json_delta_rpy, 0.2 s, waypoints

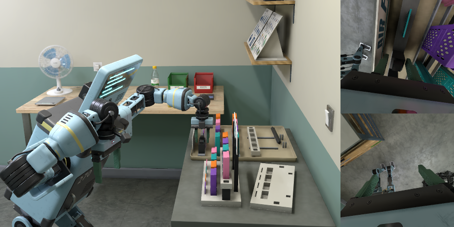R 380 -299 262, 0 -1 -100, 0 -100 1, 110. L 415 590 64, 0 1 -100, 96 27 0, 46. Base. Camera 1061 -1406 833, -37 89 -28, 93 37 -3

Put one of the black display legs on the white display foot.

{"right": {"position": {"x": 0.1, "y": -0.1, "z": -0.1}}, "left": {"position": {"x": -0.1, "y": -0.2, "z": -2.7}}, "base": {"forward": 0.0, "left": -0.3, "turn_left": 0.0}}
